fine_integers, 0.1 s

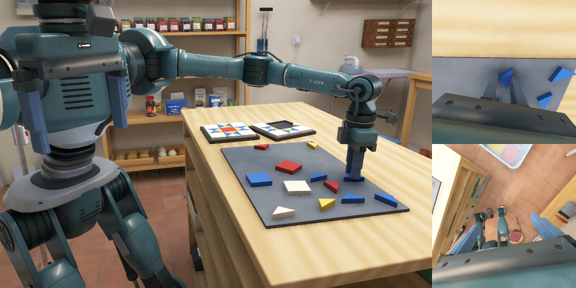R 355 -217 253, 0 0 -100, 0 -100 0, 110. L 602 352 31, 0 0 -100, 51 -86 0, 25. Base. Camera 725 -475 376, -51 79 -33, 84 54 -2
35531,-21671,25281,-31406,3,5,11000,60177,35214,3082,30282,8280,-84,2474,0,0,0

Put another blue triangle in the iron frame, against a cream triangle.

35533,-21670,25282,-31406,3,5,11000,60178,35214,3682,30282,8280,-90,1773,12,-10,-5
